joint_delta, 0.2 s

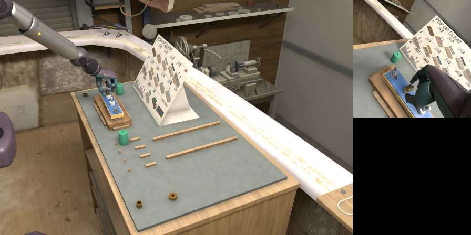R joints -29 28 -8 106 15 7 -10, 558 216 107, 4 2 -100, 94 33 5, 16, tips 15 25 124, 15 69 125, 7 44 69, -10 40 62, -22 40 57. Torso joints 706. Base. Camera 266 -1140 792, 36 77 -52, 91 -42 0

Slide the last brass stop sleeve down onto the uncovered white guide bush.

R493491492499498510503501t499500500i500500500m499501503r500500502l501499502
